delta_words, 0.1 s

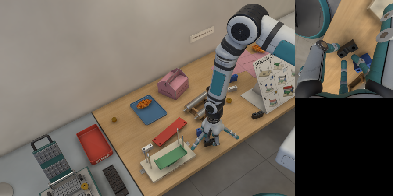R 188 1049 763, 0 100 0, -19 0 98, 44, tips 0 -30 146, 112 -36 130, 18 24 147, -18 24 147, -113 -36 129. Base. Camera 1846, -9 69 72, 99 13 0

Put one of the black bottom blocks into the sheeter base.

R down 10 tipaway 0 open 1t500500500i501500499m500500500r500500500l499500499
